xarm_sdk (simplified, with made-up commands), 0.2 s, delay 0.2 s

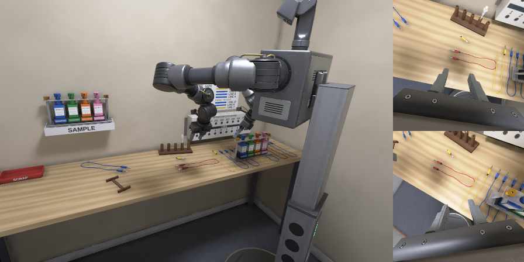R 356 -117 1048, 47 17 -87, 34 -94 0, 46. L 476 117 1047, 47 -17 -87, -34 -94 0, 46. Base. Camera -251 959 1477, 62 -72 -33, -74 -67 5
right.set_servo_cartesian([356.0, -116.9, 1047.7, 179.8, -29.9, 20.2])
right.set_gripper_position(353)
left.set_servo_cartesian([476.5, 117.1, 1047.0, 179.9, -30.0, -20.0])
left.set_gripper_position(358)
base.move(0.0, 0.0, 0.0)

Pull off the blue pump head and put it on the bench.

right.set_servo_cartesian([355.8, -116.6, 1047.8, 179.7, -29.9, 20.2])
left.set_servo_cartesian([476.2, 117.3, 1047.1, 179.9, -30.0, -20.0])
base.move(-0.6, 0.1, -14.3)
